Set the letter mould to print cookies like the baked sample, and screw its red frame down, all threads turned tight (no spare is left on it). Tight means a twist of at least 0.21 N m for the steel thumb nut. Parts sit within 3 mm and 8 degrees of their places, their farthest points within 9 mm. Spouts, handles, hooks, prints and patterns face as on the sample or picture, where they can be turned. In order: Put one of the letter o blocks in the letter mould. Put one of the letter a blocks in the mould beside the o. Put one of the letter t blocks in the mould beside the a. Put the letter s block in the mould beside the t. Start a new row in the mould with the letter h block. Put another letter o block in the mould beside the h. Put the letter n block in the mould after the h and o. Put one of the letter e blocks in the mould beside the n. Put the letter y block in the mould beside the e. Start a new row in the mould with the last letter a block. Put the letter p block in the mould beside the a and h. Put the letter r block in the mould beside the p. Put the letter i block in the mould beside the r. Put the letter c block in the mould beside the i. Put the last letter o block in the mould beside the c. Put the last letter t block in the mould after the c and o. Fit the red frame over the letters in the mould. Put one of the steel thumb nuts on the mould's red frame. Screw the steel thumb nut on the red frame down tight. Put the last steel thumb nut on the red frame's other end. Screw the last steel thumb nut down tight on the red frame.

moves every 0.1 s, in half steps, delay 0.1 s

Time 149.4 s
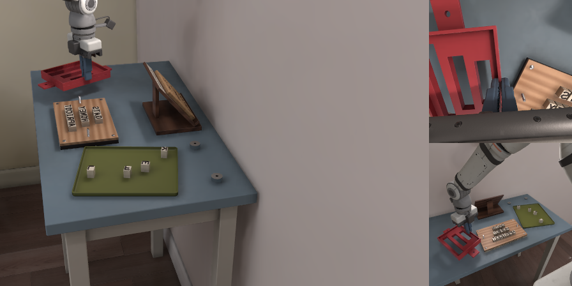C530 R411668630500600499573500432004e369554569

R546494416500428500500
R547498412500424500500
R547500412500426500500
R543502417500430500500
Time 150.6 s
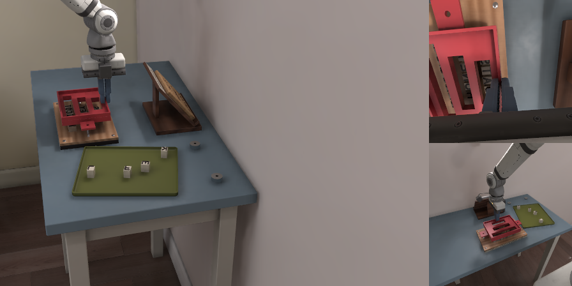C530 R430669595499600500595501531004e376549551

hold
R499500502
R499502502
R499506502
R498508499
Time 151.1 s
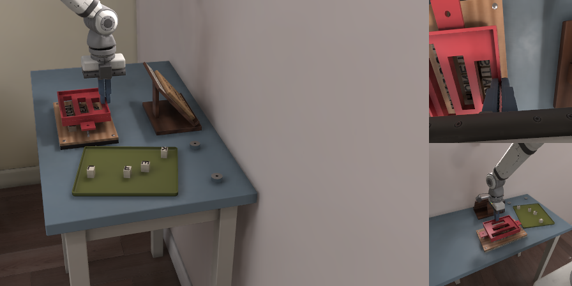C530 R430670595499600500595501531004e376549552

R498510499
R500510500
R500510500
R500510500
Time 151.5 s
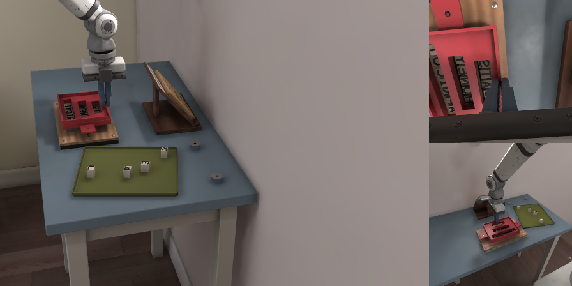C530 R430672595499600500595501531004e377550553

R498510499
R498510499
R500508500
R500508500
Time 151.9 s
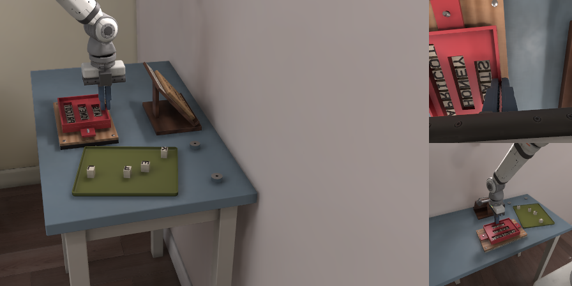C530 R430675595499600500595501531004e379551553

R500508500
R498506499
R500502500
R500500500500500500500
